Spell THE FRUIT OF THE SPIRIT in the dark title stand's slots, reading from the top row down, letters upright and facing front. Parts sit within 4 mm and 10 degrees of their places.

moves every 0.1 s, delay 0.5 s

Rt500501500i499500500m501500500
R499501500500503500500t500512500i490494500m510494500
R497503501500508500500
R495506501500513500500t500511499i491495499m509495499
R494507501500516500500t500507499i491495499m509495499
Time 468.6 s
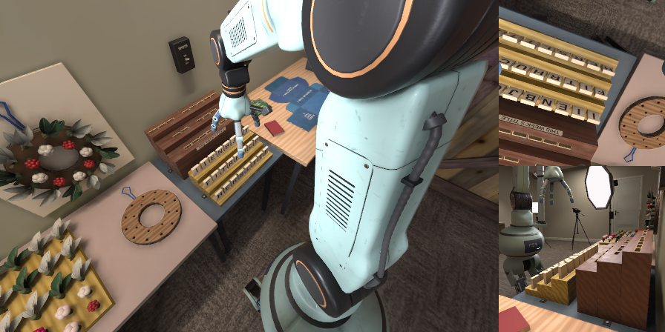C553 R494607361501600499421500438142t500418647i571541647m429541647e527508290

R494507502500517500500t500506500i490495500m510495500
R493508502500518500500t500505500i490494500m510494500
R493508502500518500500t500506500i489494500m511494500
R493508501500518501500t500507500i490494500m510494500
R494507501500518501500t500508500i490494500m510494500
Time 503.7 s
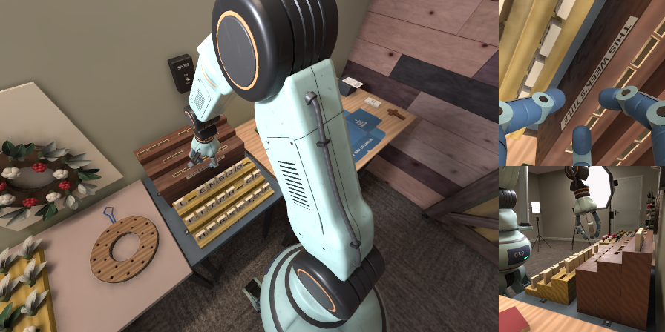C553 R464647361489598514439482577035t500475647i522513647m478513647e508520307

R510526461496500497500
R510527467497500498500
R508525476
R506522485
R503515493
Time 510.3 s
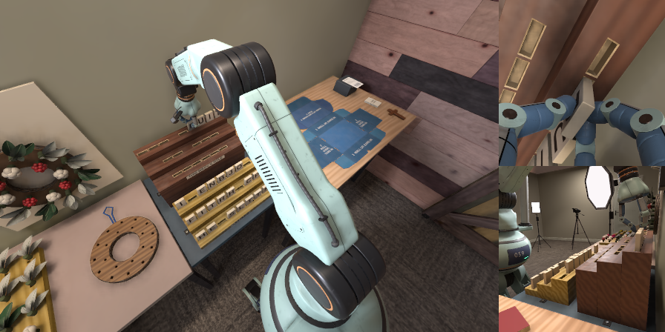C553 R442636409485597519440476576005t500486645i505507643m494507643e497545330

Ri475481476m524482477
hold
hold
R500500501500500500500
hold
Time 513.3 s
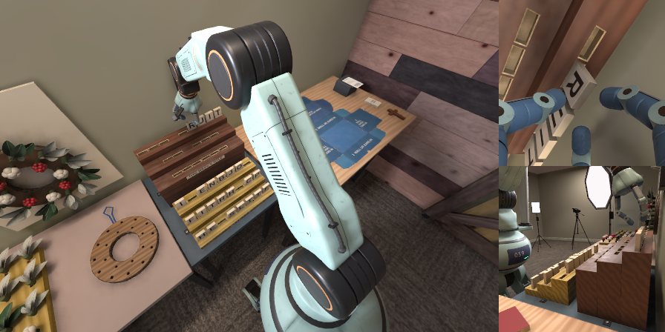C553 R449627404478593528442464573034t500475647i522512647m478513647e505530321

R542524474493500495500
R541524475493500494500
R541524475493500494500
R542524474493500494500
R543524474493500494500
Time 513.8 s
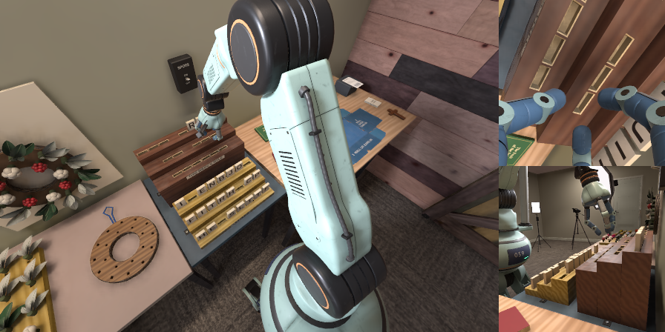C553 R470639391482596523440471575034t500475647i522512647m478513647e513523316

R541524475494500495500
R541524475494500495500
R541524474495500495500
R537524476497501496500
R531524479497501498500
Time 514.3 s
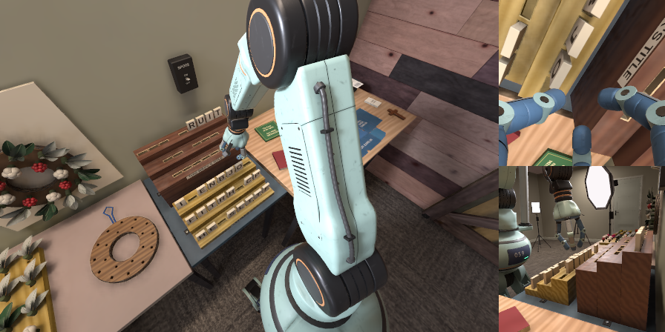C553 R493652375492599510438487577034t500475647i522512647m478513647e518523318

R523524485498500498500
R513521491
R506513495
R502504498
hold
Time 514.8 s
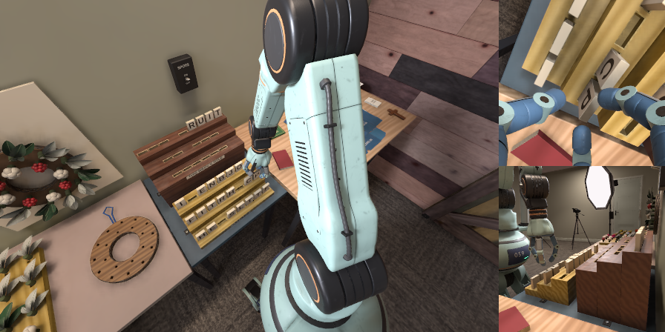C553 R515665361499600501438498578034t500475647i522512647m478513647e523525323

hold
R499509501
R499517501
R499520501
R500517500
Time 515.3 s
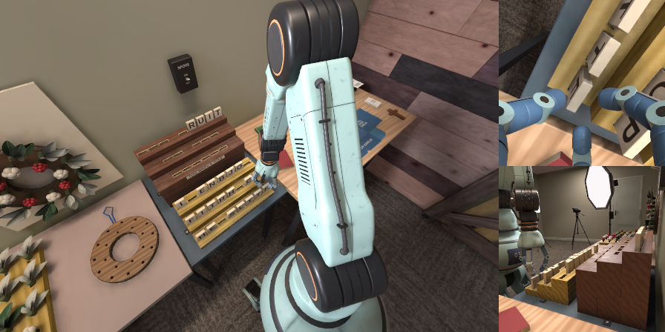C553 R520672357500600500438500578034t500475647i522512647m478513647e523528327

R500510500
R500503500
hold
Rt500506500i494497500m506497500
R500500500t500512500i489494500m511494500
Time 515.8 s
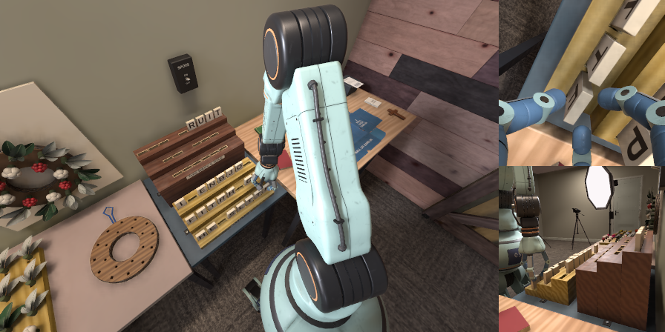C553 R520679357500600500438500578034t500475647i522512647m478513647e522534332

Rt500512500i489494500m511494500
Rt500505498i494496497m506496497
Rt500512493i484491490m515491490
Rt500520488i476485482m524485482
R500498500t500524486i474484480m525484481
R500490500t500527483i477482479m523483480
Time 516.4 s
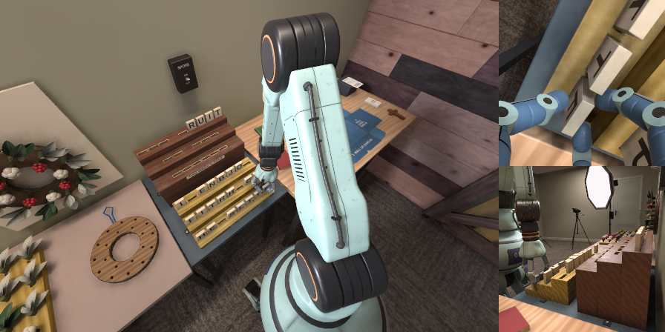C553 R520681357500600500438500578019t500483647i516509647m484509647e522535333

R499479500t500528482i478482479m521483481
R498468500i478481479m521482481
R496460501t500527482m520481481
R487456504i479480479
R477456507500500501500
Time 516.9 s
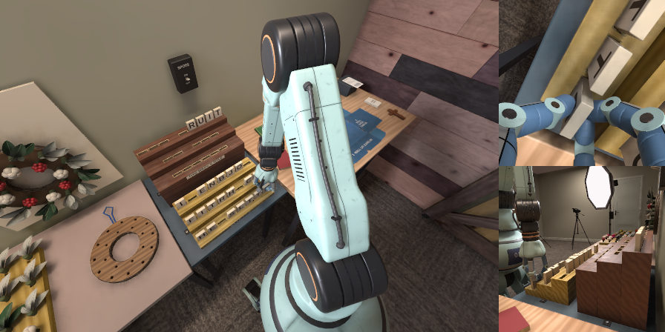C553 R520680357500600500438500578006t500485646i506507643m494507643e522533332

R467464510t500526483i475482476m524483477
R459470513
R456473514
R455474514500500501500
R455474513
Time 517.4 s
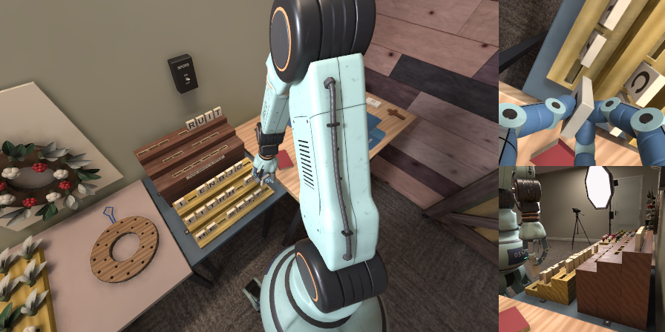C553 R516660359500600501438499578005t500486645i506507643m494507643e523520316

R455473513501500501500
R456474514
R456474514501500502500
R456474514
R456474513
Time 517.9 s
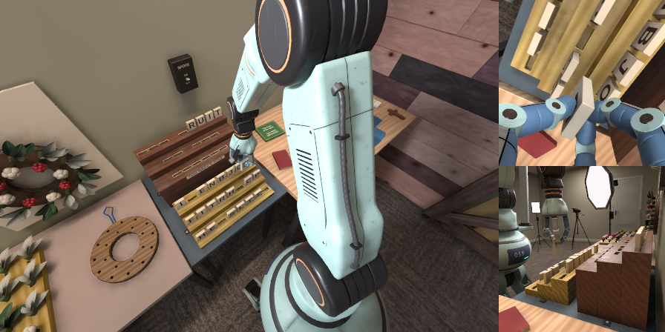C553 R493643366500600501438499579005t500486645i506507643m495507643e517518310

R455473513501500501500
R456476514
R456482520
R458493526
R463507532501499501500
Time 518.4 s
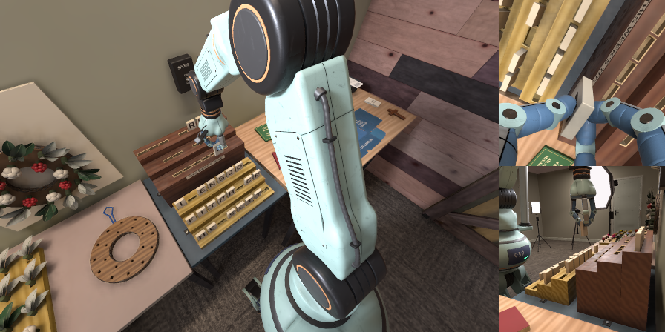C553 R466627375498600502438497579005t500486645i506507643m495507643e510521311

R469518535
R475522534
R480522531m523482478
R485519525
R490514518
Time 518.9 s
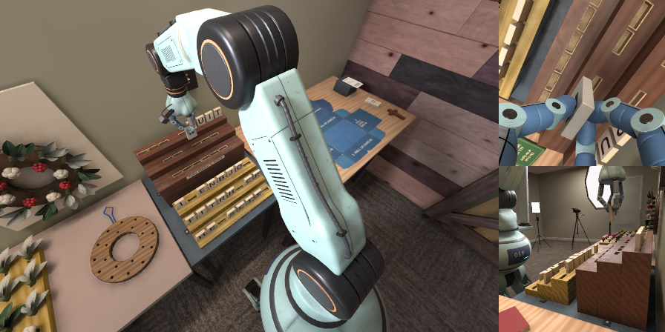C553 R445620386498600503438497578005t500486645i506507643m495507643e497535321

R496507509501500501500
R499502503
hold
hold
hold
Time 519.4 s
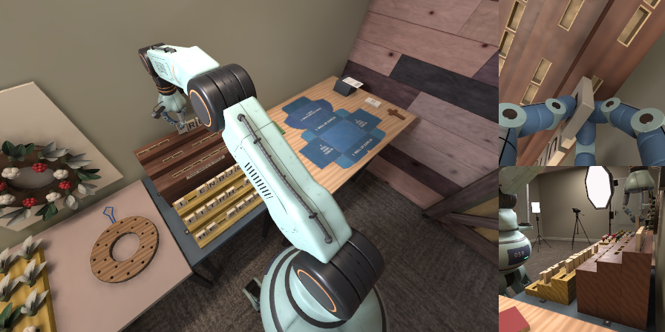C553 R433631401498600503438496578005t500486645i506507643m495507643e488558333

R499502500
R498504500
R498505500
R499505500
R500505500
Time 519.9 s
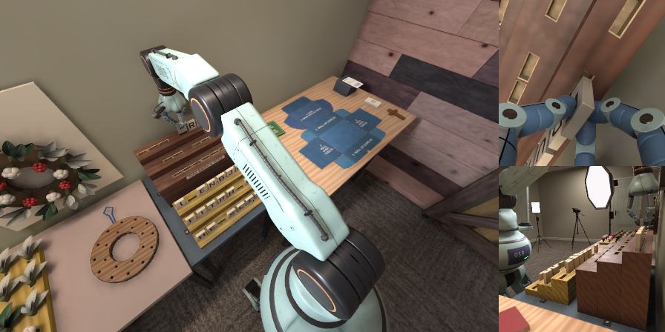C553 R433632403497600504438495578005t500486645i506507643m495507643e488559333

R501505500
R500506500
R499506501
R500506501
R500504500
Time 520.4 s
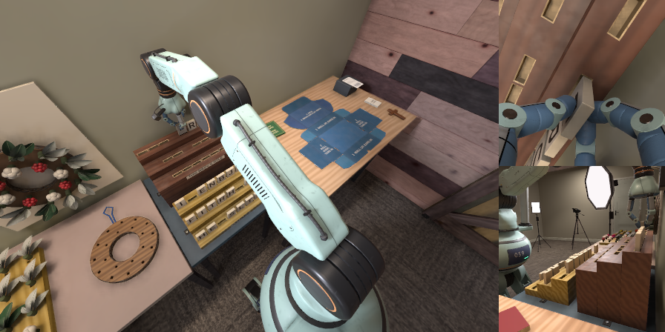C553 R432634403497600504438495578005t500486645i506507643m495507643e488560333

hold
hold
hold
Rt500514493i486490490m513490490
Rt500500501i499500500m501500500
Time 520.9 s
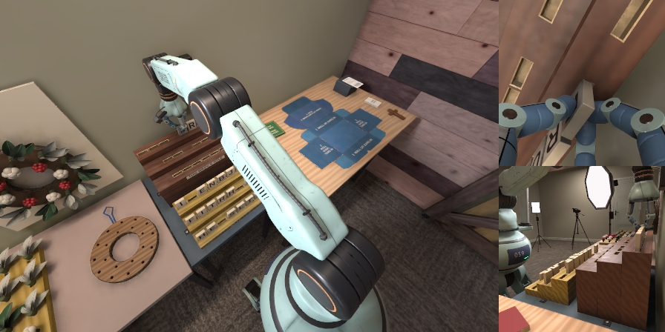C553 R432637403497600504438495578005t500486645i506507643m495507643e487561334

Rt500498500i502501500m498501500
Rt500496500i503502500m497502500
Rt500496499i503501500m497502500
Ri503501500m497501500
Rt500499500i504502501m496501501
Rt500499501i506501502m494501502
R500493501503500503500t500495501i510503502m491502503
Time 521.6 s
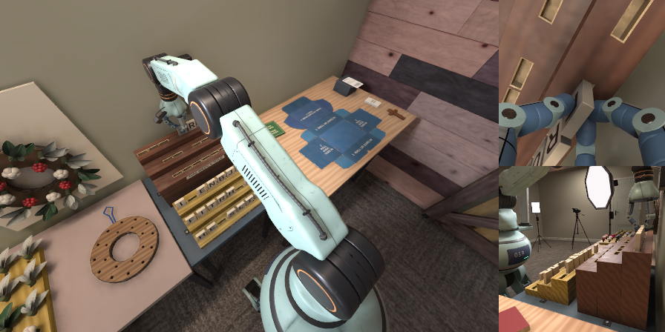C553 R432637403497600504438495578010t500483646i508509644m493509643e487561334

R499480502508500507500i509502502m491502503
R502471496508500507500
R507472486504500503500t500498500i504501501m496501501
R511482475
R514497464499500499500
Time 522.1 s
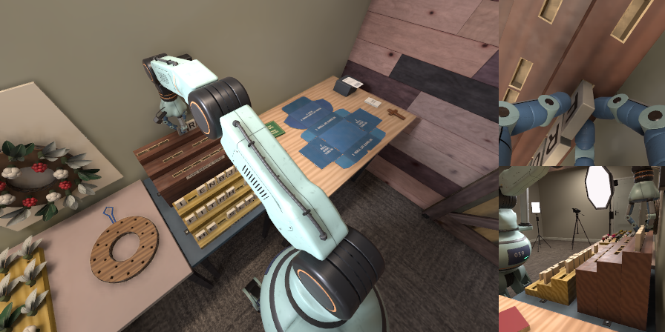C553 R432635404494600508438490578024t500478646i516511646m484511645e489559333

R516508459498500499500
R517515458497501498500
R516519460496500497500
R516522460496500496500
R516522460496500496500
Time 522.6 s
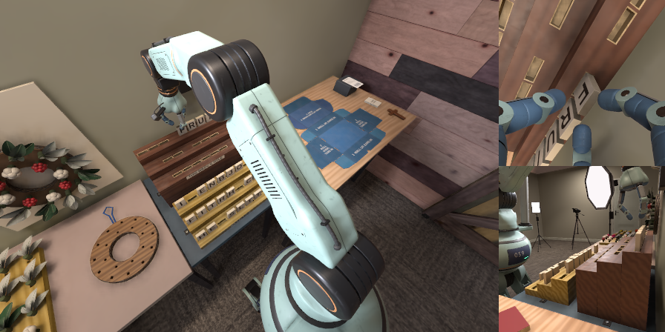C553 R436626394490599513438483577033t500475646i521513647m479512647e495538322

R515521461495500497500
R515523462495500497500
R515526463496500496500
R514527466496500497500
R512526472497500498500
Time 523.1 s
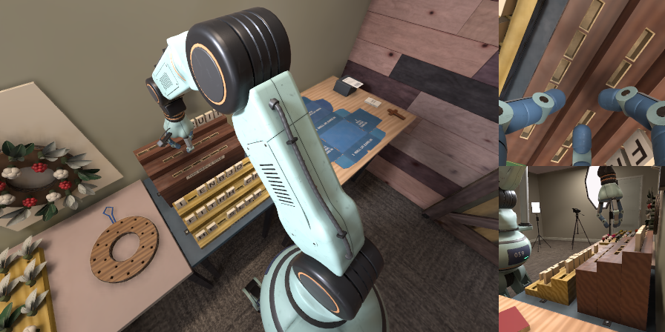C553 R445636371494600508438490578033t500475646i521513647m479512647e499528312

R510525479
R507522486
R504515493499500500500
hold
R500501499
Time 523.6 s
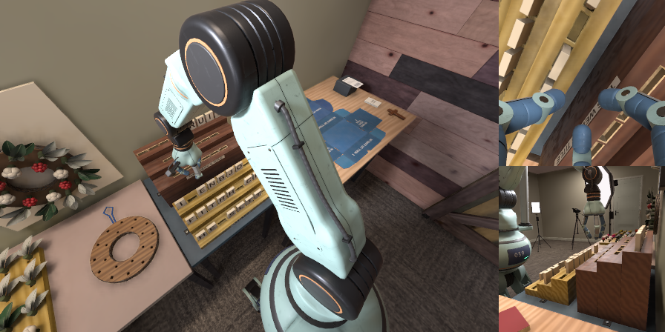C553 R453650351499600501438499578033t500475646i521513647m479512647e498526309

hold
R500500500
R500505500
R500513500
R500518500
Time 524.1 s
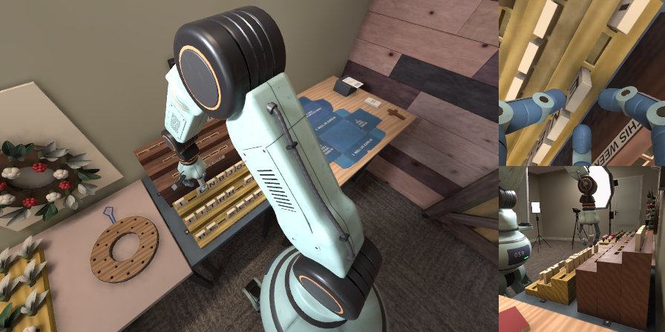C553 R455657347500600500438500578033t500475646i521513647m479512647e497528310

R500519500
R500514500
R500506500
hold
hold
Rt500511500i490494500m511494500
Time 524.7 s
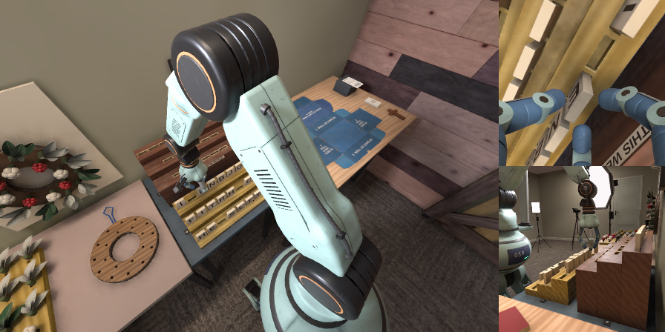C553 R455663347500600500438500578033t500475646i521513647m479512647e494531312

hold
Rt500512500i490494500
Rt500507497i490494495m509494495
Rt500515491i480488486m520488486
Rt500521486i473484478m527483478
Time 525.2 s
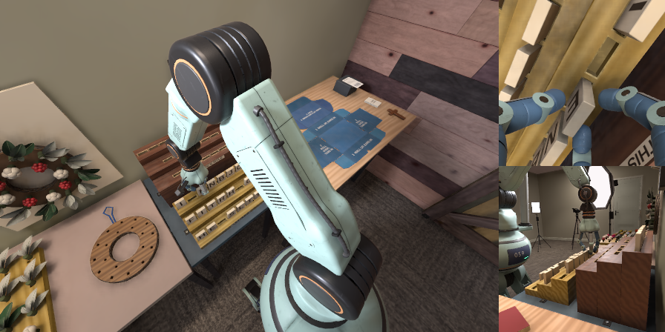C553 R455665347500600500438500578030t500477647i520512647m480511647e493532313

R500495500t500526483i474482477m527482476
R500485500t500526482i478482480m523481478
R498474502t500527482i478481480m524480478
R494467506
R486465514t500526483i479480480m523479478
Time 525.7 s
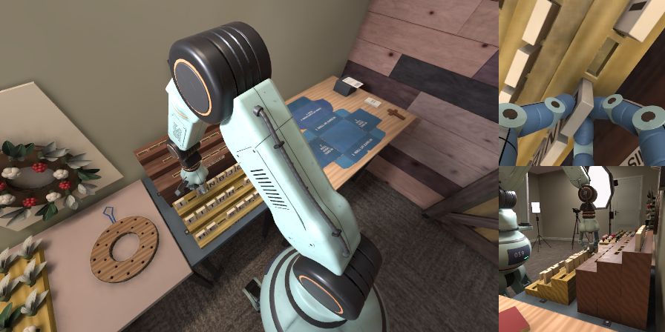C553 R455665347500600500438500578006t500485646i506507643m494507644e493532313

R476466523501500500500t500526484i475482477m526481476
R470469529502500501500
R468473531
R466475533501500502500
R466477533502500502500
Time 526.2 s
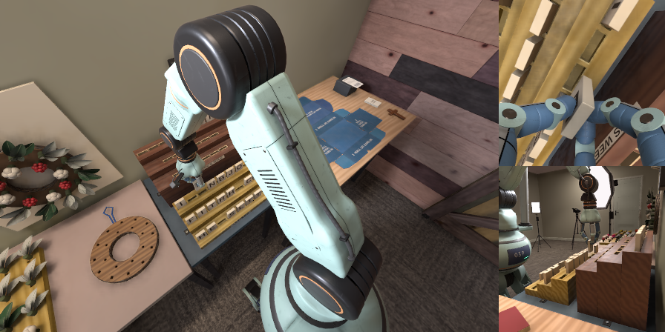C553 R452651350500600500438500578005t500486645i506507643m494507644e497527309

R466479534
R465481535502500501500
R467487535502500502500
R470493533
R476499529
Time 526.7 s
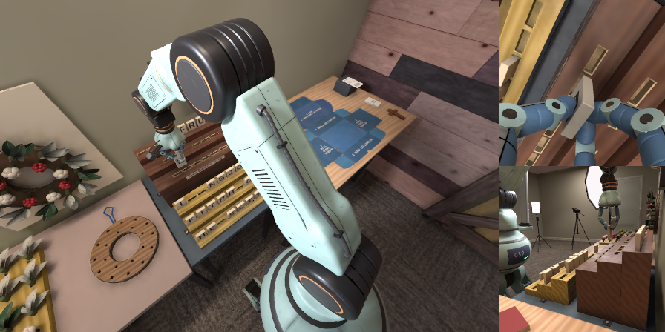C553 R434636367498600503438496578005t500486645i505507643m494507644e492533314

R483504523
R491505514502500501500
R497502506
R499500501
hold
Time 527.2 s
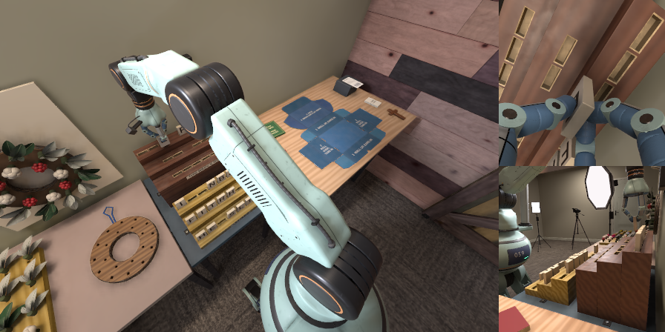C553 R417630386497600504438495578005t500486645i505507643m494507644e482554324

hold
hold
hold
R500502500
R500504500501500499500
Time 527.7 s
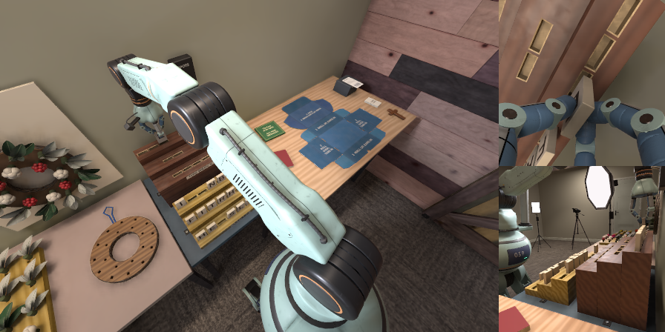C553 R415632389496600506438493578005t500486645i505507643m494507644e480560326

R500505500
R500505500
R500505500
R500505500
R500505500
R499506500
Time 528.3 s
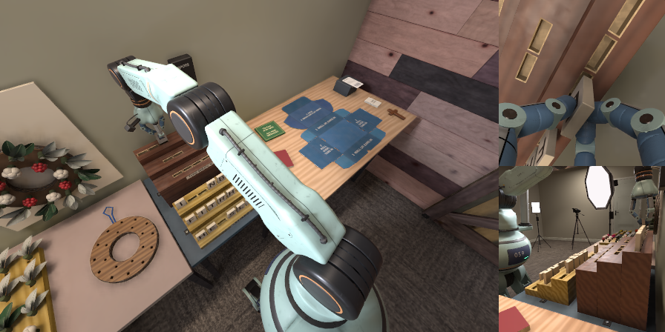C553 R415633389497600507438493578005t500486645i505507643m494507644e480560326

R499506501
R499504501
hold
hold
Rt500521487i480485482m522484481
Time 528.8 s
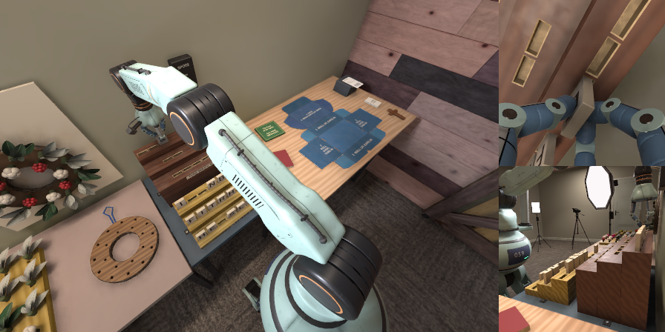C553 R415636389497600507438493578005t500486645i505507643m494507644e479561326

Rt500508496i492494494m509493494
Rt500499500i501500500m499500500
Rt500497500i502502500m498502500
Rt500496500i504502500m496502500
Rt500492500i511504501m489504501
Rt500491501i511503503m489503502
Rt500496501i509502503m490503502
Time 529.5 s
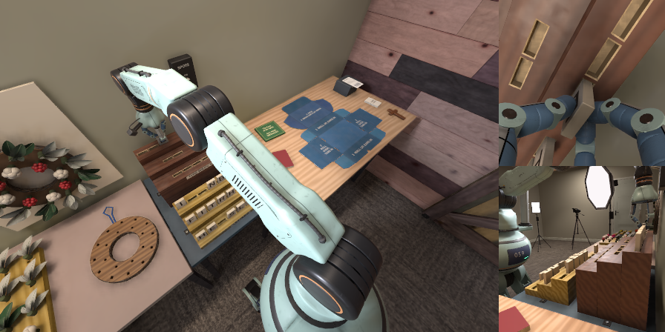C553 R415637390497600507438493578006t500485645i506507643m494507644e479561326

R500499500t500498501i506502502m494502502
R499488501i504501501m496501501
R499475502
R503471494
R509474483i501500500
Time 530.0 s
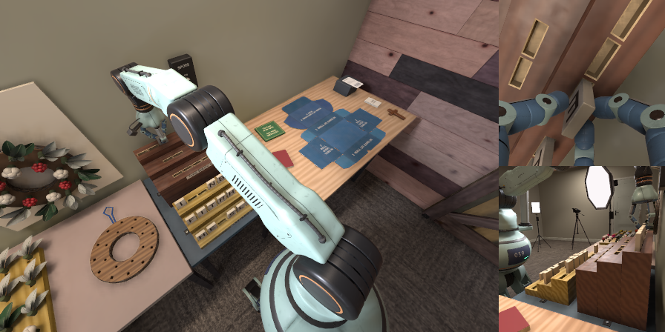C553 R415637390497600507438493578028t500475646i517512646m483511646e479561326

R515486470
R520501460499500499500
R522512457
R522517458
R521520458499500499500
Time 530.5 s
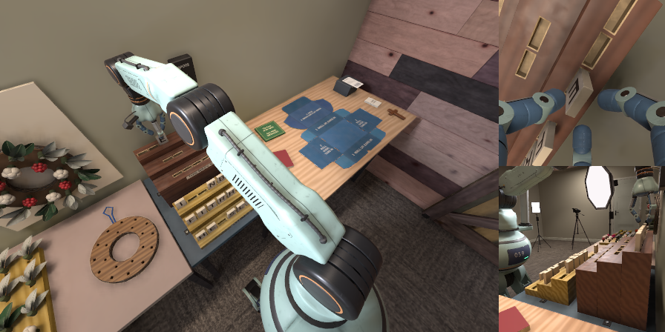C553 R415627388496600507438492578033t500475647i521512646m479512647e482553323

R521520459498500499500
R521521459498500499500
R521520460498500499500
R521520459498500499500
R521521458498500499500
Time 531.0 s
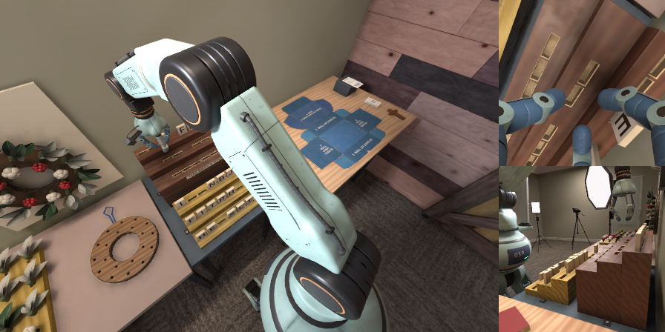C553 R426630366497600507438493578033t500475647i521512646m479512647e490532311

R521521459498500499500
R521521460498500499500
R521522460498500499500
R520523461498500499500
R519526463
